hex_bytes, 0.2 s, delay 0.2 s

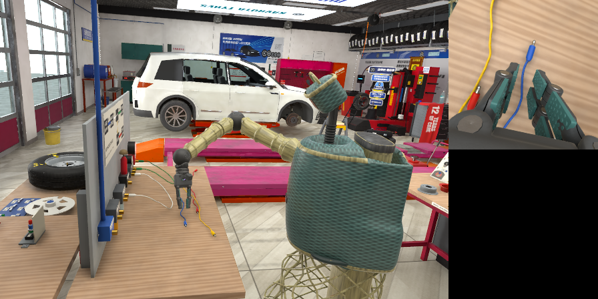R -153 658 1400, 13 89 -44, -96 1 -27, 25. Base. Camera 725, 2 26 97, 100 -6 0

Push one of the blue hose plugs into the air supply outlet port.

89F80C88F7DB81C82CC6E800800800
